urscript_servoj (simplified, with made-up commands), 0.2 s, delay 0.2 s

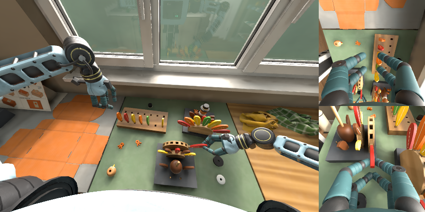R joints 74 88 -111 120 127 -42 -2, 324 -215 88, 2 73 -69, 100 0 2, 3, tips 19 -9 130, 19 10 131, -19 6 130, -19 -4 130. L joints 107 67 -96 118 -80 95 51, 412 260 275, 0 0 -100, 100 0 0, 24, tips 19 20 131, 19 -20 131, -19 -20 131, -19 20 131. Torso joints 690. Base. Camera 128 7 634, 62 6 -78, 9 -100 0
right: servoj([1.2914, 1.5347, -1.9421, 2.0859, 2.2195, -0.7248, -0.0405])
right: rq_move(248)
right: set_thumb([0.019, -0.009, 0.130])
right: set_index([0.019, 0.010, 0.131])
right: set_middle([-0.019, 0.006, 0.130])
right: set_ring([-0.019, -0.004, 0.130])
left: servoj([1.8651, 1.1701, -1.6775, 2.0594, -1.3940, 1.6623, 0.8914])
left: rq_move(200)
left: set_thumb([0.019, 0.020, 0.131])
left: set_index([0.019, -0.020, 0.131])
left: set_middle([-0.019, -0.020, 0.131])
left: set_ring([-0.019, 0.020, 0.131])
set_torso([0.690])
set_base([0.000, 0.000, 0.0000])

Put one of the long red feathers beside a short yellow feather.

right: servoj([1.2773, 1.5199, -1.9482, 2.0998, 2.2069, -0.6831, -0.0255])
right: rq_move(255)
right: set_thumb([0.019, 0.006, 0.123])
right: set_index([0.019, -0.013, 0.120])
right: set_middle([-0.019, -0.014, 0.119])
right: set_ring([-0.019, 0.016, 0.118])
left: servoj([1.8649, 1.1706, -1.6776, 2.0588, -1.3941, 1.6621, 0.8904])
left: rq_move(201)
set_base([0.000, 0.000, 0.0001])
